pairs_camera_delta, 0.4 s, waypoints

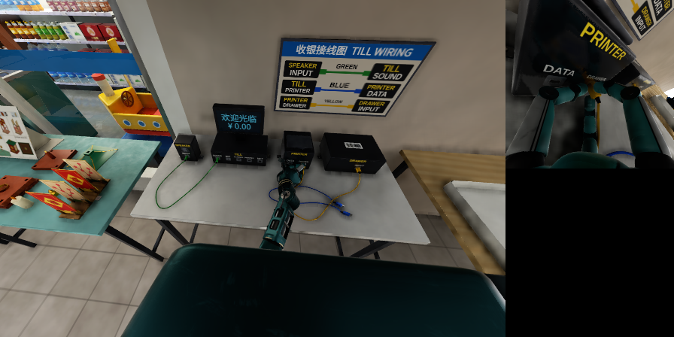R 235 -8 826, 64 -44 62, 76 39 -51, 14, tips 0 -13 150, 14 8 151, -14 8 152. Base. Head -85 50. Camera 1488, 0 -64 -76

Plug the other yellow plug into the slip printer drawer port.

position x=-19 y=+14 z=-20 rotation rx=-0.1 ry=+0.0 rz=-0.1 grip=+12 thumb thumb_x=+0 thumb_y=-8 thumb_z=+2 index index_x=+4 index_y=+2 index_z=+1 middle middle_x=-5 middle_y=+3 middle_z=+0 | base forward=+0 left=+0 turn_left=+0.0 | head pan=+0.1 tilt=+0.0
